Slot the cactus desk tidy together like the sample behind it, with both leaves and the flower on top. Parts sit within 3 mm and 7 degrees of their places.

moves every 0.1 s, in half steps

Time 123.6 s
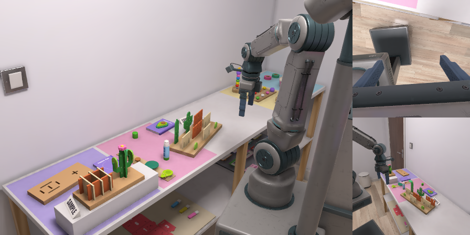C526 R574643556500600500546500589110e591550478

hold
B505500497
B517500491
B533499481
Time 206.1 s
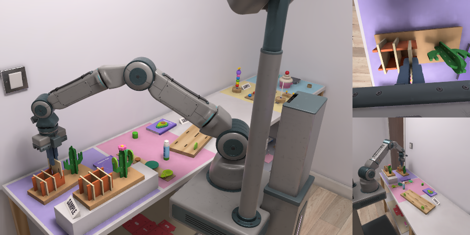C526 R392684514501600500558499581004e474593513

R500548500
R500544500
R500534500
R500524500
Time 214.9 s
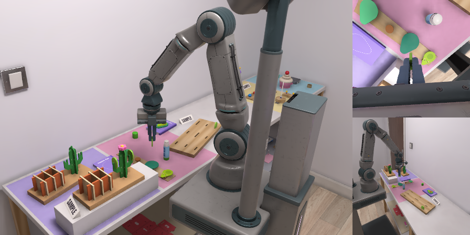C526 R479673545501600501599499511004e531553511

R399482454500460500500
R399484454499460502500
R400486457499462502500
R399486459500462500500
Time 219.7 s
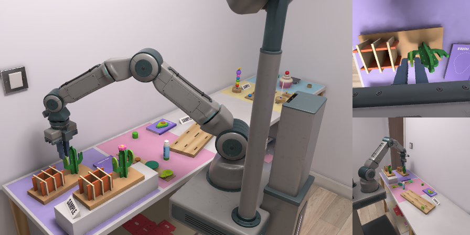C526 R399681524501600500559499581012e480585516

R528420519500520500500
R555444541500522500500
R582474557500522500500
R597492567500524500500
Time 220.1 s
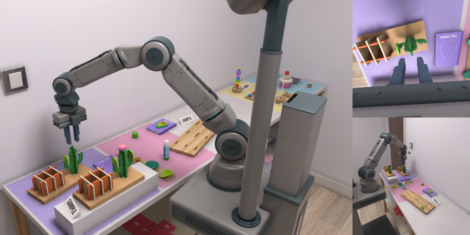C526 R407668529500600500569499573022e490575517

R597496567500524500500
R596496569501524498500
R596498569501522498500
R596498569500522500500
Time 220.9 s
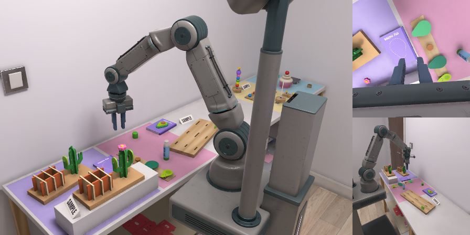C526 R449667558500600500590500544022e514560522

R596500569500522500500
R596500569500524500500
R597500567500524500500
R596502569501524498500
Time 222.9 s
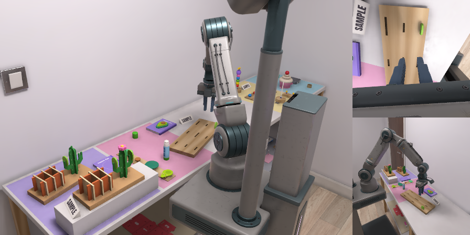C526 R547678626501600499593499464022e538568555

R565570547503522499500
R541572530500518500500
R519562514500512500500
R505536503
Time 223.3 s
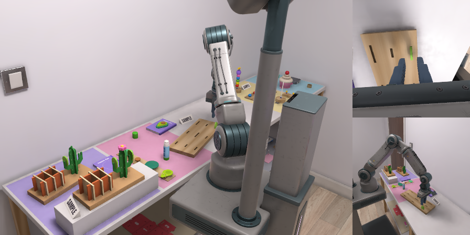C526 R556692633500600499588499453022e540577567

R501512498
R500500500500502500500
R500498500500502500500
hold
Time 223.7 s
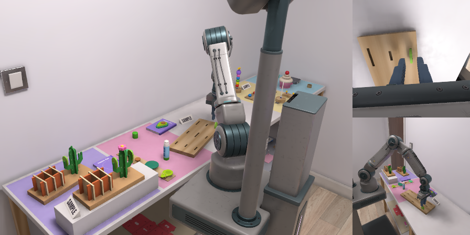C526 R556693633501600500588499452022e540578567

R500502500
R499514502
R499526502
R500532500
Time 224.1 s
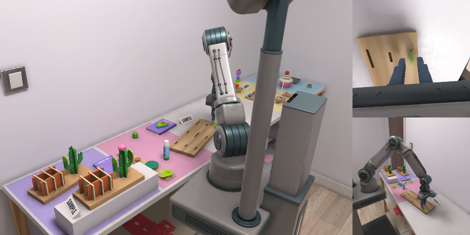C526 R556696633501600500588499452022e540579569

R501532498
R500520500
hold
hold
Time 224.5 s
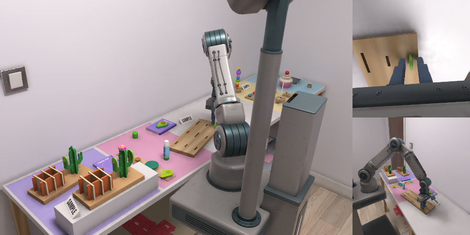C526 R557700633501600500588499452022e540581571

R498498499500498500478
hold
R500500500500500500500
hold
hold
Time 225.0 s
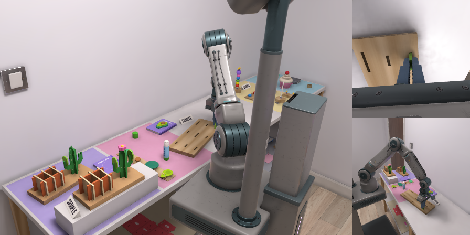C526 R556700633501600500588499452004e540581571

hold
R495478497500496500500
R485454491500492500500
R458446472500486500500
R431454455500480500500
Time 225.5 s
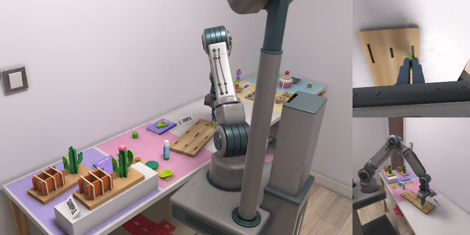C526 R553693630501600500590500457004e539576566

R412466444500474500500
R407474438500472500500
R407480438500474500500
R408482439500474500500
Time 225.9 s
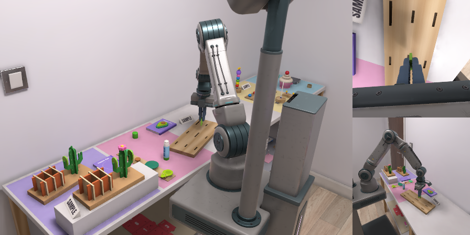C526 R535687619501600501597500474004e533568554

R408484439500474500500
R408486439498474499500
R406486440498474499500
R406486440500474500500
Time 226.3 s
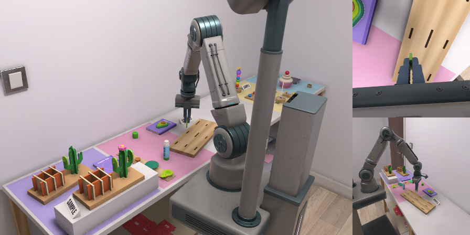C526 R518685608501600500599499490004e527564544

R407486438499474502500
R407488438499474502500
R407488441500474500500
R407490438500474500500
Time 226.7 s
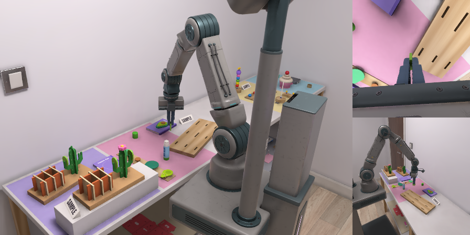C526 R497682594501600501599499510004e523561537

R407488438500474500500
R407488438500474500500
R407488441500474500500
R406490440499474502500
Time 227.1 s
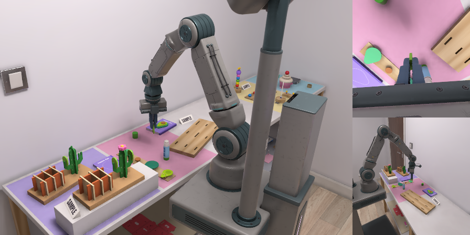C526 R478679582501600501596499529004e518561531

R406490440499474502500
R407490438500474500500
R407490438500474500500
R407492438500474500500
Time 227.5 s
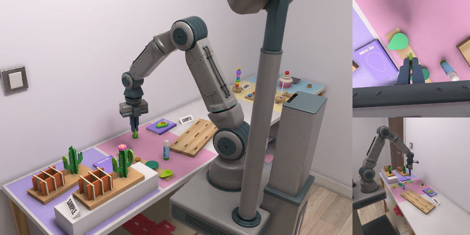C526 R458677569501600501589499546004e512563527

R407492441499474502500
R407492438499474502500
R406492440500474500500
R407492438500474500500
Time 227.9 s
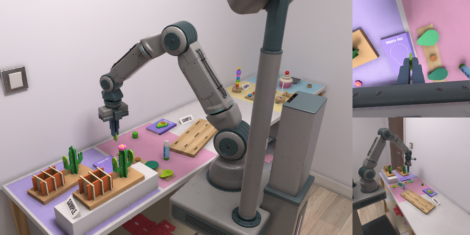C526 R442676558500600501580499559004e503567524

R407494441500474500500
R408496439499474502500
R407498441499474502500
R411500443500474500500
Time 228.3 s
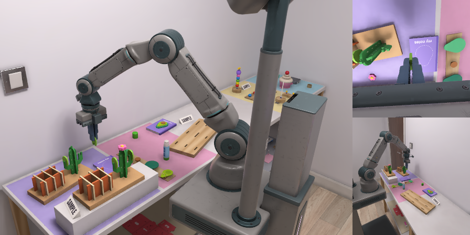C526 R420675545500600501566499575004e493573521

R431508455500480500500
R453514469500486500500
R479510485
hold
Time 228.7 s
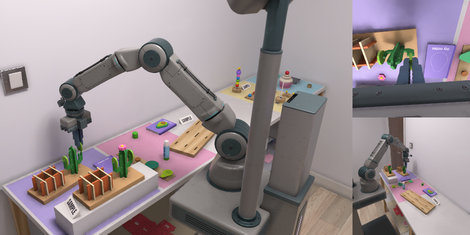C526 R410677538501600501558499582004e486579519

R500500500
hold
hold
R502506501
R502512501
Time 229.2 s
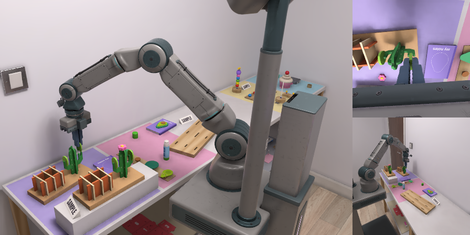C526 R410677538501600501558499581004e486579519

R500518500
R500518500
R500520500
R500520500
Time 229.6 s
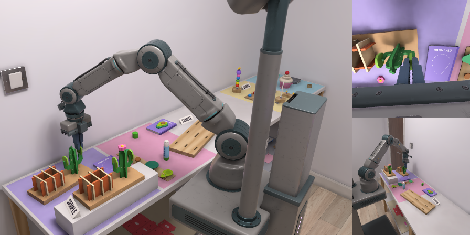C526 R410680538501600501558499581004e485580520

R500518500
R500514500
R500510500
R500508500
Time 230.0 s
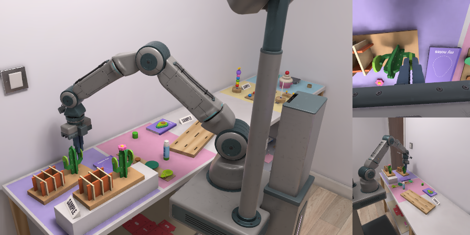C526 R410684538501600501558499581004e484582520

hold
hold
R500502500500500500510
R500502500500500500508
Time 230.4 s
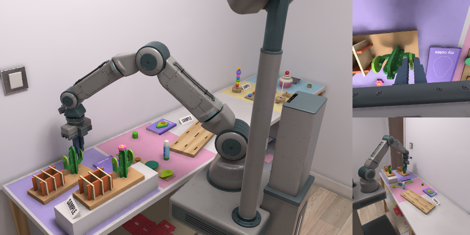C526 R410684538501600501558499581009e484582520

hold
hold
hold
hold
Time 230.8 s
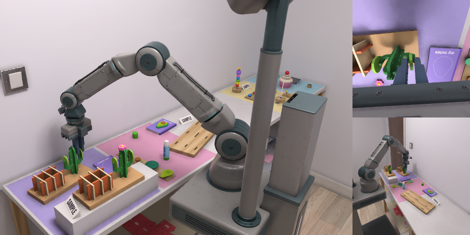C526 R409685538501600501558499581012e484582520

hold
hold
hold
R500476500
R501452498500502500530
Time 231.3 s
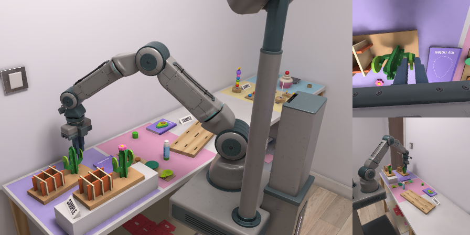C526 R410683538501600501558499581012e484581520

R504426486498506499500
R507422469497512498500
R511444441496522495500
R515478415494530494500
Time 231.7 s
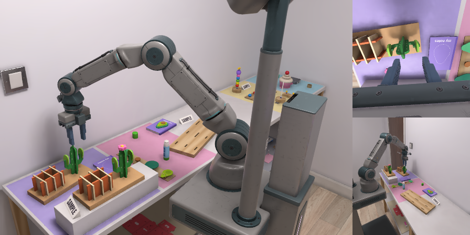C526 R411669532502600499565500576042e489576516

R517514403493532493500
R516532404491534492500
R516548409491534492500
R515556411490534494500
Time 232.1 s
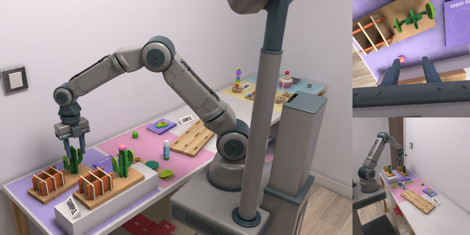C526 R414675512506600493581499559042e488575509

R514562417491534495500
R513568426490534496500
R509580440490532496500
R507584458490530496500
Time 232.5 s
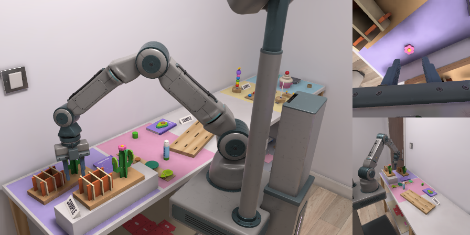C526 R416686498506599486591500541042e484579504

R503574476492524498500
R501554491494518499500
R501528498
hold
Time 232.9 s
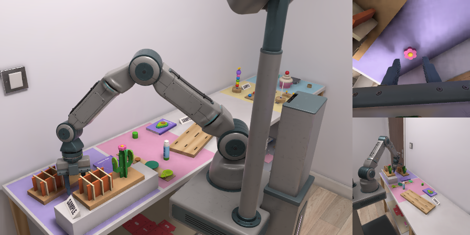C526 R417701494506598480597500526042e479584504

R500500500
hold
hold
R500502500
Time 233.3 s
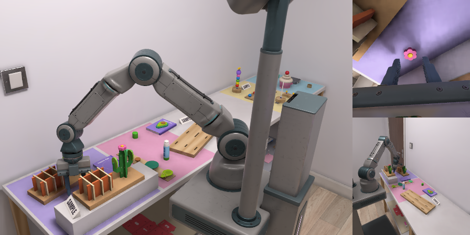C526 R417701494505598480597500526042e479584504

R497514501
R497530501
R497536501
R500532500
